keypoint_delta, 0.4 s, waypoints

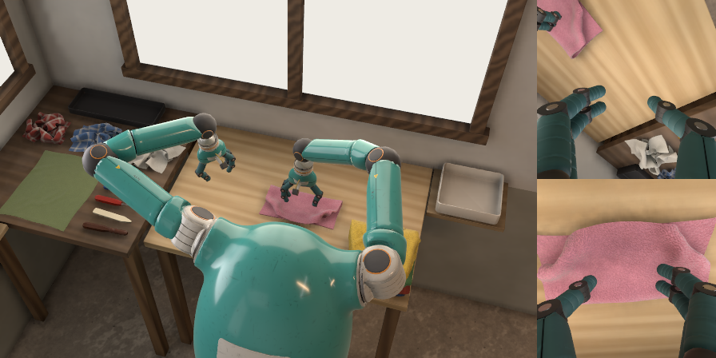R 72 1603 1321, -3 100 1, -95 -3 30, 76, tips 0 -47 145, 12 46 147, -12 46 146. L -192 1457 1317, 7 99 15, -84 14 -52, 53, tips 0 36 145, 12 -34 147, -12 -34 146. Base. Camera 2407, -2 75 66, 100 2 0

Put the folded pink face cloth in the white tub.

R500521502504500498496500501t500499500i500500500m500500500 L500500500496500498504499502t500499500i500500500m500500500 B500500500
